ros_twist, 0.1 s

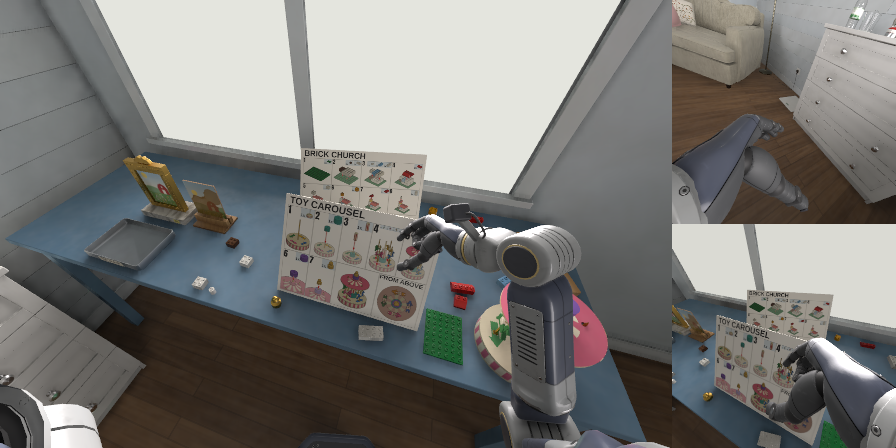R 459 -120 1054, 7 61 -79, 99 -11 0, 41, tips 15 8 124, 15 85 126, 7 43 74, -10 40 66, -21 39 60. L 45 435 631, 38 67 -64, 87 -49 0, 96, tips 15 12 123, 21 -106 124, 4 -106 125, -13 -107 122, -28 -104 102. Base. Head 3 45. Camera 110 -5 1471, 71 4 -71, 5 -100 -1

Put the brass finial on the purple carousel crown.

right_twist: {linear: {x: 0.003, y: 0.010, z: 0.000}, angular: {x: -0.03, y: 0.00, z: 0.00}}
right_gripper: {position: 0.041}
right_thumb: {thumb_x: 0.000, thumb_y: 0.000, thumb_z: 0.000}
right_index: {index_x: 0.000, index_y: 0.000, index_z: 0.000}
right_middle: {middle_x: 0.000, middle_y: 0.000, middle_z: 0.000}
right_ring: {ring_x: 0.000, ring_y: 0.000, ring_z: 0.000}
right_little: {little_x: 0.000, little_y: 0.000, little_z: 0.000}
left_twist: {linear: {x: 0.002, y: 0.006, z: -0.004}, angular: {x: 0.00, y: 0.00, z: 0.00}}
left_gripper: {position: 0.096}
left_thumb: {thumb_x: 0.000, thumb_y: 0.000, thumb_z: 0.000}
left_index: {index_x: 0.000, index_y: 0.000, index_z: 0.000}
left_middle: {middle_x: 0.000, middle_y: 0.000, middle_z: 0.000}
left_ring: {ring_x: 0.000, ring_y: 0.000, ring_z: 0.000}
left_little: {little_x: 0.000, little_y: 0.000, little_z: 0.000}
cmd_vel: {linear: {x: 0.053, y: 0.252}, angular: {z: -0.27}}
head: {pan: 0.00, tilt: 0.00}
